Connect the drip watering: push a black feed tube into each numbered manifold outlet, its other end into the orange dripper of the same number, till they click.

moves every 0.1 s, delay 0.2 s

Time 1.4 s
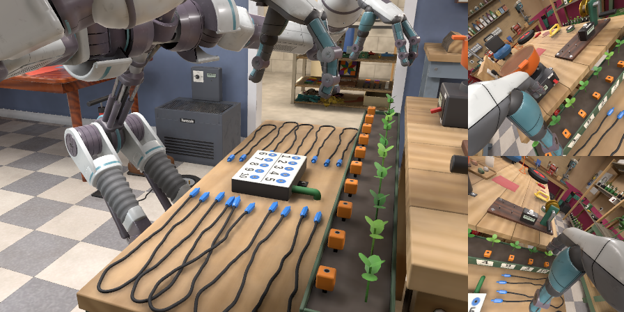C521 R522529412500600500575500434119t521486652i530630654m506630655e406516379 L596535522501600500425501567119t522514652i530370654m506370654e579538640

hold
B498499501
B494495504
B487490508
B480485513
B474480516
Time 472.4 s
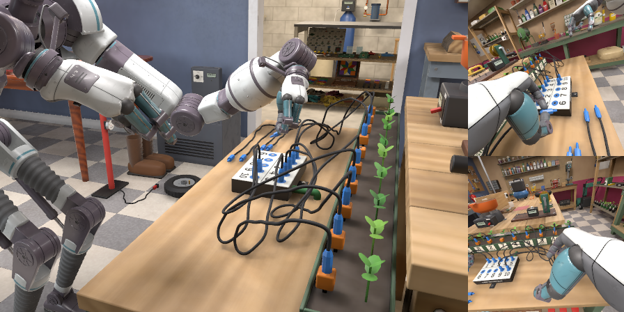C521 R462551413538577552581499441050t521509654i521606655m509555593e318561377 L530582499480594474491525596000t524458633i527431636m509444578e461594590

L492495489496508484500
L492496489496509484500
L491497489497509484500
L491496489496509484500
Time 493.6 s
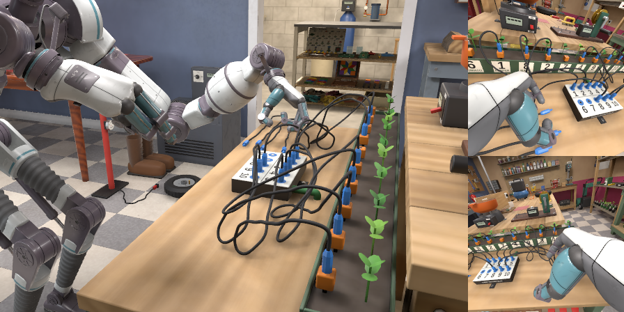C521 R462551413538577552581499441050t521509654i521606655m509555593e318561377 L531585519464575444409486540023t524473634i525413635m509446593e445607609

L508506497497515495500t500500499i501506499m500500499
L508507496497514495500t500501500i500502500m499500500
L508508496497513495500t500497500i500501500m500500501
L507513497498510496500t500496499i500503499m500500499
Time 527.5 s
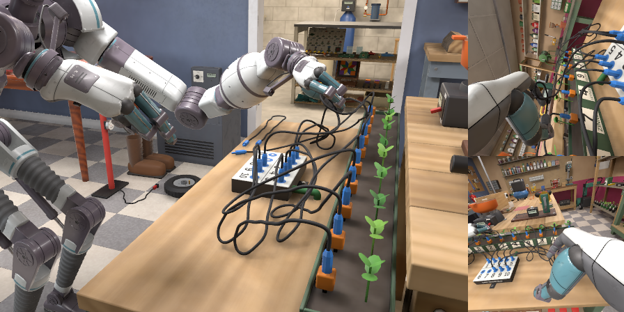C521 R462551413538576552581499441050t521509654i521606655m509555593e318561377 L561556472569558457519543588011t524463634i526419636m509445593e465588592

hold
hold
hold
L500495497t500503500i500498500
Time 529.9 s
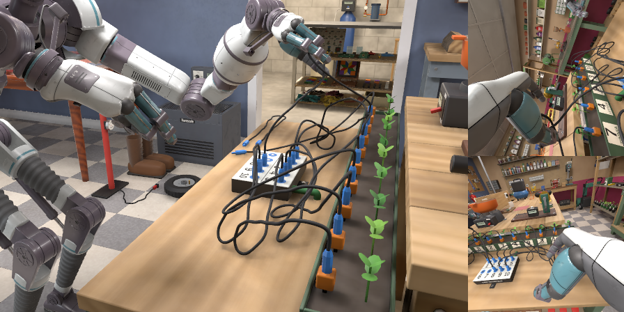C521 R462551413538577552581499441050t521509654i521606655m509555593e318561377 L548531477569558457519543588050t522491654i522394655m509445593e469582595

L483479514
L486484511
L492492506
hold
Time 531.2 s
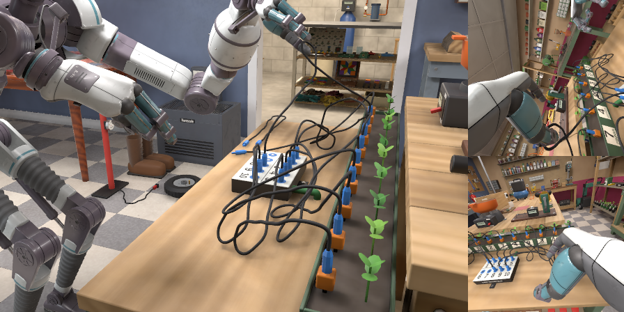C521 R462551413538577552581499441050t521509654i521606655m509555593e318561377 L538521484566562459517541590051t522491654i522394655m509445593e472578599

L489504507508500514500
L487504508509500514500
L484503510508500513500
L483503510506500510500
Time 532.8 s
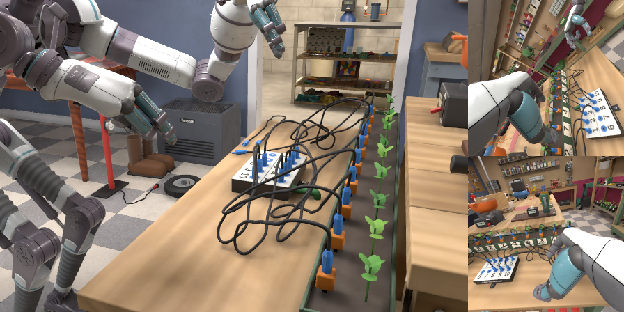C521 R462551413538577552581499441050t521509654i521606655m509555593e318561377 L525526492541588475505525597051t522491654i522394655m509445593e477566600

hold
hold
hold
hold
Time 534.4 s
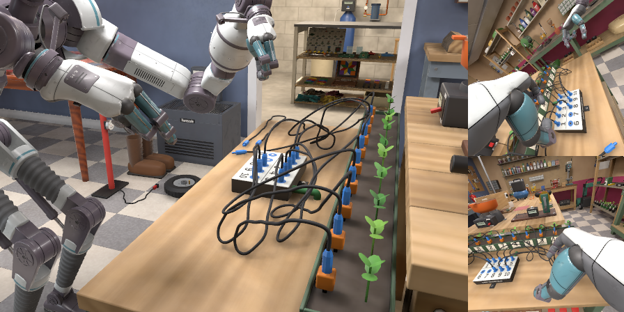C521 R462551413538577552581499441050t521509654i521606655m509555593e318561377 L518548500515596477491525596021t524472634i525415636m509445593e470579607

L496525507500495517500t500503500i500501500m500501500
L495525507500496517500t500498500i500501501
L495525507500496517500t500496498i500503499m500500499
L496525507501496517500t500491497i501508497m500500496
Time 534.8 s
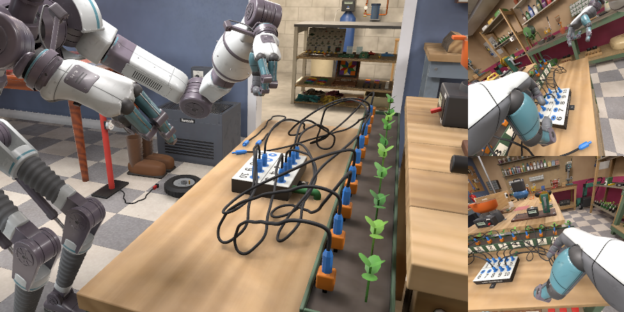C521 R462551413538577552581499441050t521509654i521606655m509555593e318561377 L516559504491597477479520596019t524471634i526417635m509446593e466584609

L496526507501496517500t500499500i500499500m500499500
L495527508500496517500m500500502
L495528508500495517500
L495530508500495517500
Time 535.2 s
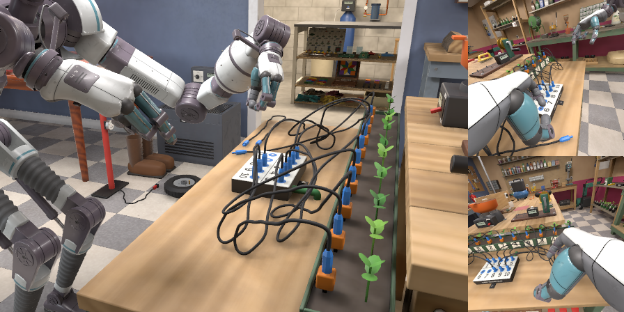C521 R462551413538577552581499441050t521509654i521606655m509555593e318561377 L513570507468592477469513594012t524465632i526420634m509446591e462589610

L496534507500496517500
L496537506501497516500
L497535505501498511500
L498529503500498505500
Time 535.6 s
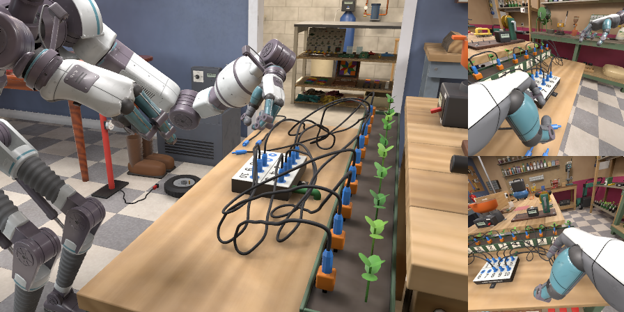C521 R462551413538577552581499441050t521509654i521606655m509555593e318561377 L510583510447581474461504592015t524467633i526417635m509446593e456596612

L498516501500499502500
L499506500
L500500500
hold
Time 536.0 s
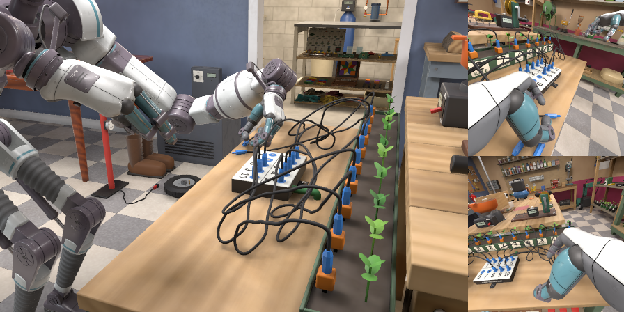C521 R462551413538577552581499441050t521509654i521606655m509555593e318561377 L509593511441576473459500591015t524467633i526417635m509446593e451600613

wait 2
L497502498500496500500
L493505497500492500500e486512504
L491506497499490499500
L492507497499490499500
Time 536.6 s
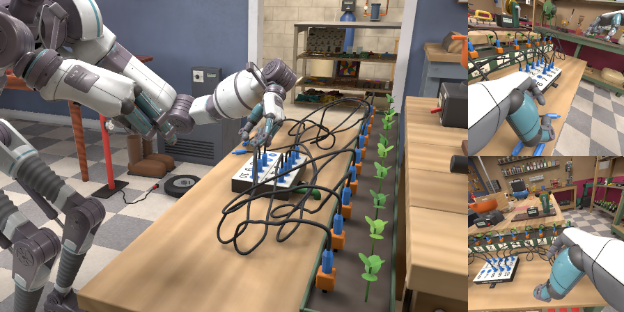C521 R462551413538577552581499441050t521509654i521606655m509555593e318561377 L508593511442576472457500590015t524467633i526417635m509446593e450601614

L495508498500493500500
L497510499
L499511499500499500500
L500510500
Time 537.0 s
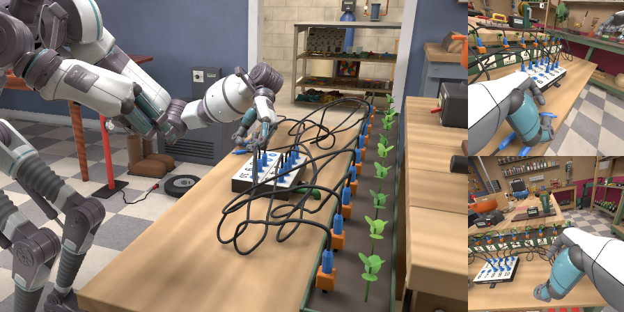C521 R462551413538576552581499441050t521509654i521606655m509555593e318561377 L505596509447577464445501584015t524467633i526417635m509446593e444606617

L500505500
hold
hold
hold
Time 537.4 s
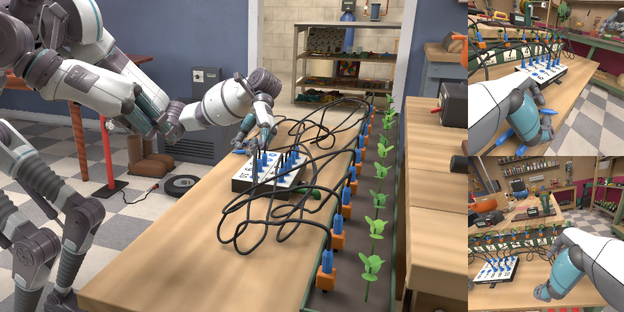C521 R462551413538577552581499441050t521509654i521606655m509555593e318561377 L505599509447577464445501583015t525467633i526417635m509446593e442607617

Lt499497500i500503500
Lt499495500i500505500
hold
L500501500i501505500
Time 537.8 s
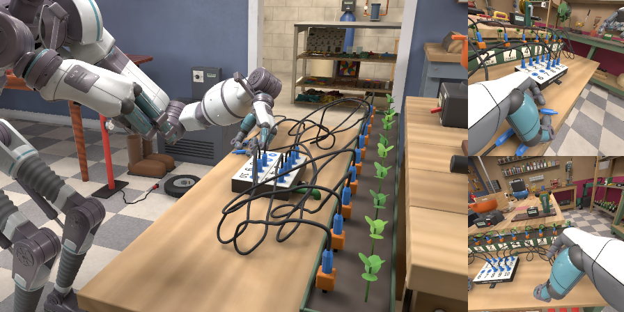C521 R462551413538577552581499441050t521509654i521606655m509555593e318561377 L505599509447577464445501583015t525467633i526417635m509446593e442607617

Li501505500
Li501505500
Lt499498500i500505500
Lt499497500i500505500
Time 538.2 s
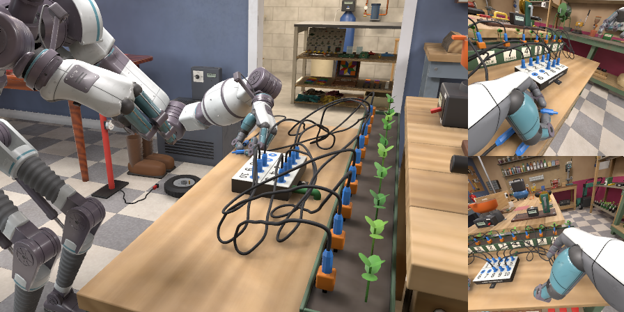C521 R462551413538577552581499441050t521509654i521606655m509555593e318561377 L505599509447577464445501583007t525462633i527424635m509446593e442607617

Lt499496500i500505500
Lt500496500i501505500
Lt500498499i500502499
Lt500493498i501506497m500500497
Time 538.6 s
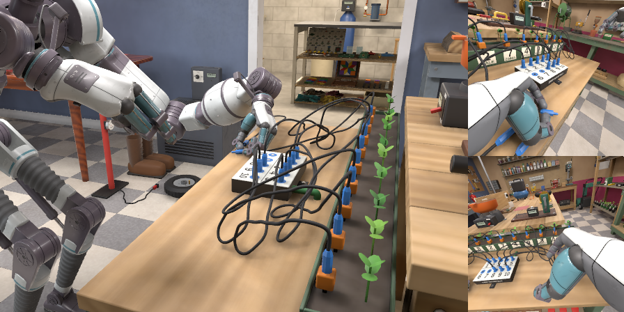C521 R462551413538577552581499441050t521509654i521606655m509555593e318561377 L505599509447577464445501583002t524460633i527430636m509446593e442607617

Lt501489495i502510494m500501496
Lt501488495i502511494m500500496
L500500500m500500496
L500497500i502510495m500500496
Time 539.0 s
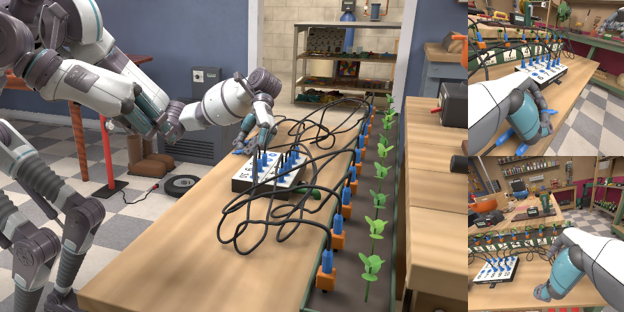C521 R462551413538577552581499441050t521509654i521606655m509555593e318561377 L505599509447577464445501583000t525459633i527432635m509446590e442607617

L500494500t501490496i502509496m500500496
L500492500t500494497i501506497m500500496
L500491500t500495498i501505498m500500496
L500490500m500500496
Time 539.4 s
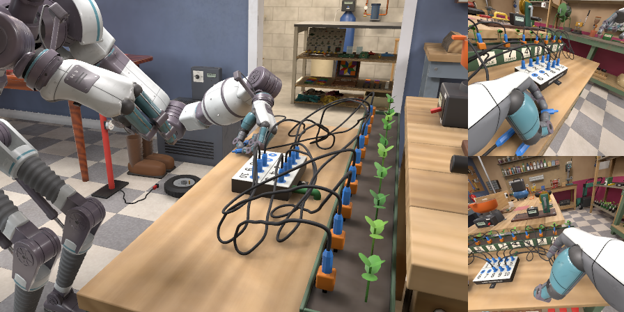C521 R462551413538577552581499441050t521509654i521606655m509555593e318561377 L505598509447577464445501583000t525458633i528432635m509446585e442607617

L500489500
L500488500m500499498
L500491500
L500496500
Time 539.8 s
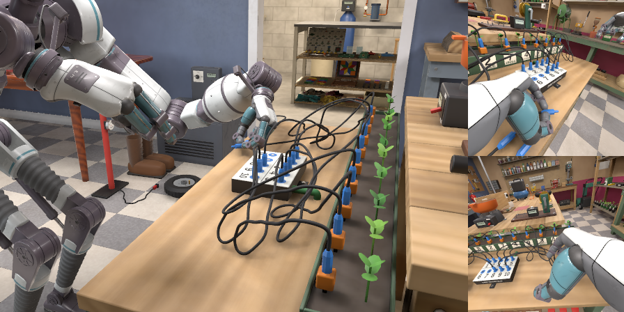C521 R462551413538577552581499441050t521509654i521606655m509555593e318561377 L505594509447577464445501583000t525458633i528432636m509446580e444606617

hold
hold
L502492497499502496500t501494497i501506496m500499499
L503485494499504492500
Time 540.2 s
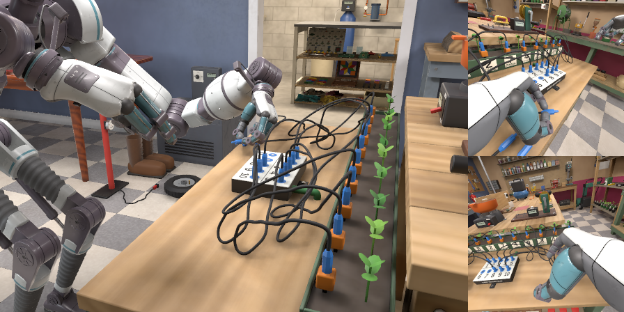C521 R462551413538577552581499441050t521509654i521606655m509555593e318561377 L505592509447577464445501583000t525458633i528432636m509445580e445605617

L505484491498506488500t501493497i501507496
L506487490498507485500
L506489490498508484500
L506489489497508484500
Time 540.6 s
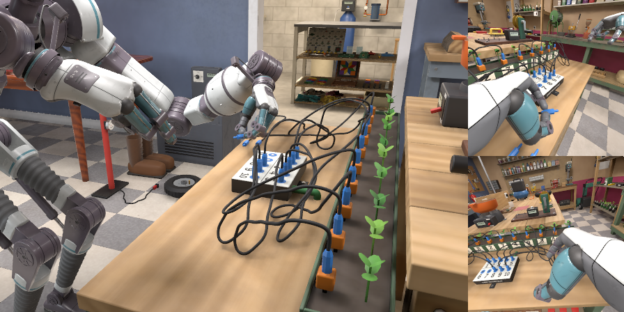C521 R462551413538577552581499441050t521509654i521606655m509555593e318561377 L507587506455583465451510587000t525458633i528432636m509444579e448603615

L505491489497508484500
L504493490498508484500t500492497i501508496
L504493491498508484500i501507496
L503494491497508484500
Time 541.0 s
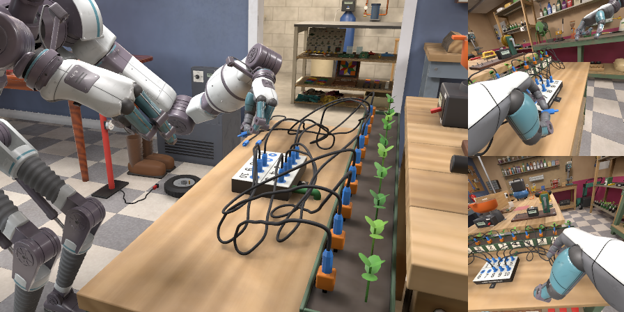C521 R462551413538577552581499441050t521509654i521606655m509555593e318561377 L510583502472590467466523591000t525458633i528432636m509444579e451601612

L502494491497508484500
L502494491497508483500t501493497
L502495492497508483500
L502495492498508484500
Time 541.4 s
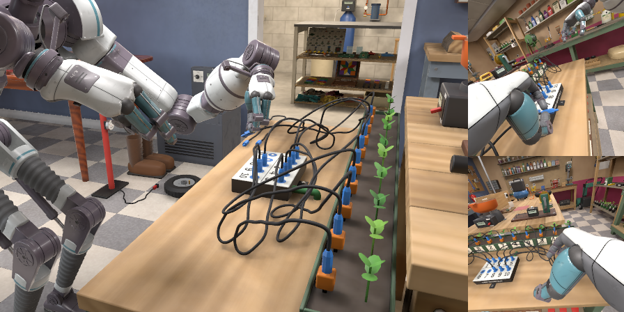C521 R462551413538577552581499441050t521509654i521606655m509555593e318561377 L512580498491593466484533593000t524458633i527432636m509444579e452600611

L501495492498508484500
L501495492497508484500
L500497492497508484500
L501497492497508484500
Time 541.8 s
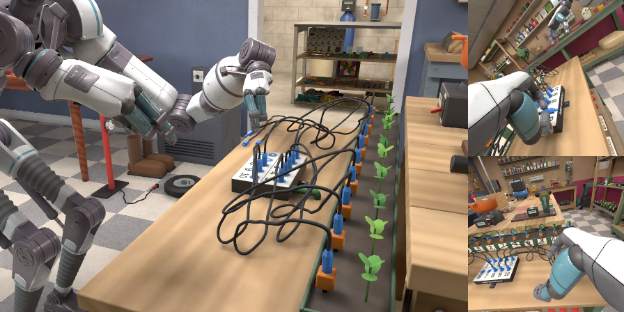C521 R462551413538577552581499441050t521509654i521606655m509555593e318561377 L514578494510592462504537593000t525458633i527432636m509444579e453599610

L501497493498508484500
L500497493498508484500
L499498493498508484500
L500499492497508484500
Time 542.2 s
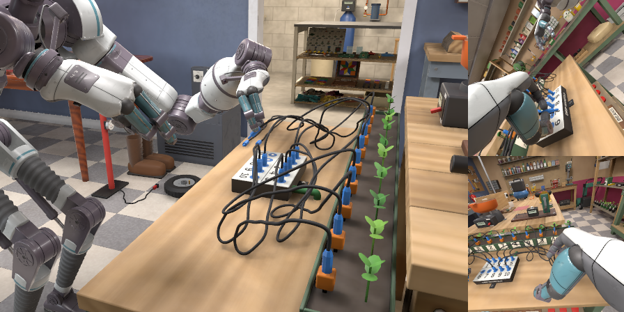C521 R462551413538577552581499441050t521509654i521606655m509555593e318561377 L515576491526586457524537590000t525458633i527432636m509444579e452600610

L500500493497508484500
L500500493498508484500
L501500493498508484500e496504498
L501501492497508484500
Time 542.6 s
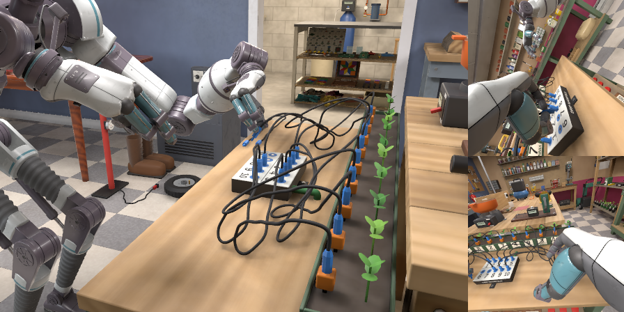C521 R462551413538577552581499441050t521509654i521606655m509555593e318561377 L515576487541576450543532584000t525458633i527432636m509444579e451601610

L501502492497508484500
L501502492498508484500
L503503491498508484500
L505506489498507485500
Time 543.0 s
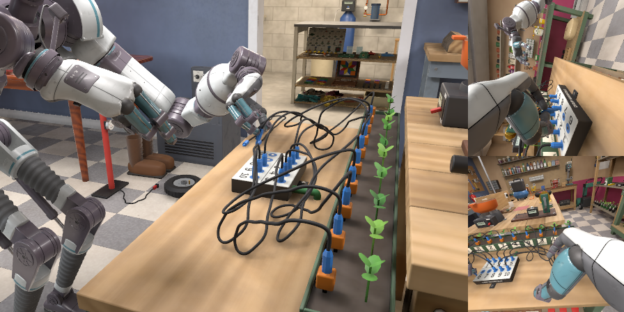C521 R462551413538577552581499441050t521509654i521606655m509555593e318561377 L516575483551563442560523577000t525458633i527432636m509444579e450603610

L509509485499505490500
L512511483499502496500
L510507489
L504503496i502508496
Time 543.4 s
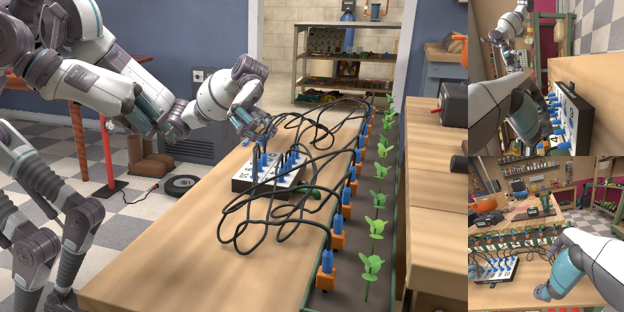C521 R462551413538577552581499441050t521509654i521606655m509555593e318561377 L519578478556552436570513571000t525458633i527432636m509444579e449604608

L500499500
hold
hold
hold
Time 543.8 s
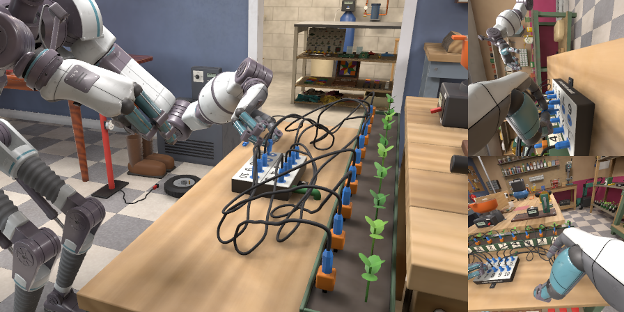C521 R462551413538577552581499441050t521509654i521606655m509555593e318561377 L521579476556552435569513571000t525458633i528432636m509444579e450604605

L499502500500501497500
L498504500500502495500
L498506500500503494500
L499505500500502494500
L500504500500501496500
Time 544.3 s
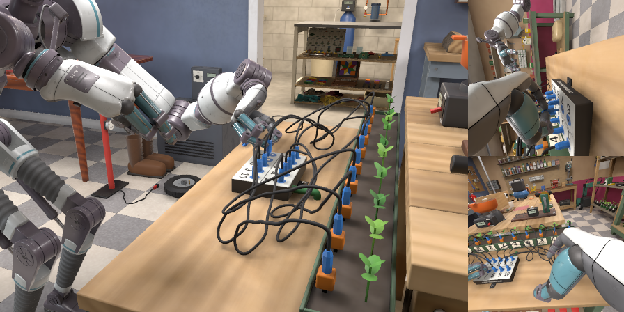C521 R462551413538577552581499441050t521509654i521606655m509555593e318561377 L521580476557550435571510570000t525458633i528432636m509444579e449604606

hold
hold
hold
hold
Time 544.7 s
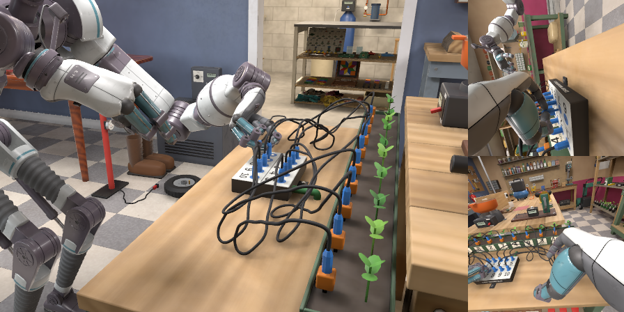C521 R462551413538577552581499441050t521509654i521606655m509555593e318561377 L521581476559546433573506568000t525458633i528432636m509444579e448605606

L499502500499500500500
L499503500
L500504499
L500503499
L500503500
hold
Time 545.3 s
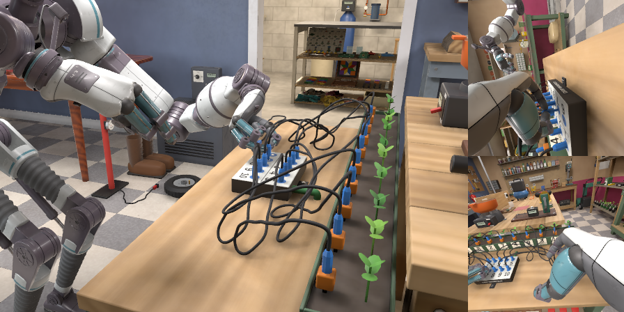C521 R462551413538577552581499441050t521509654i521606655m509555593e318561377 L521582476559546433573507568000t525458633i528432636m509444579e448606607

Lt501491496i501509494
Lt501490496i501511494
Lt502488495i502512493
Lt503487494i503513492
